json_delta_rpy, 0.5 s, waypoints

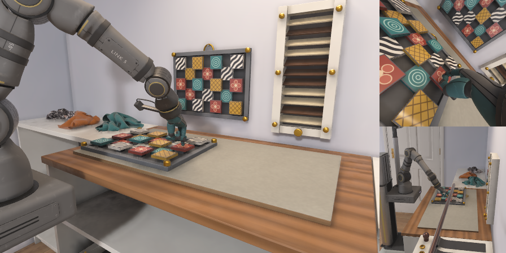R 458 -181 51, -9 0 -100, 100 0 -9, 0, tips 28 66 79, 25 93 101, 5 34 54. Base. Camera -126 -616 270, 82 54 -21, 55 -84 -1

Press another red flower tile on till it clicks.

{"arm": {"position": {"x": -13.3, "y": 0.4, "z": 15.2}, "rotation": {"roll": 0.1, "pitch": 0.6, "yaw": 0.1}, "thumb": {"thumb_x": 0.1, "thumb_y": 0.3, "thumb_z": 0.4}, "index": {"index_x": -1.3, "index_y": -1.1, "index_z": 0.8}, "middle": {"middle_x": 0.0, "middle_y": -0.3, "middle_z": 0.3}}, "base": {"forward": -0.3, "left": 0.0, "turn_left": 0.0}}
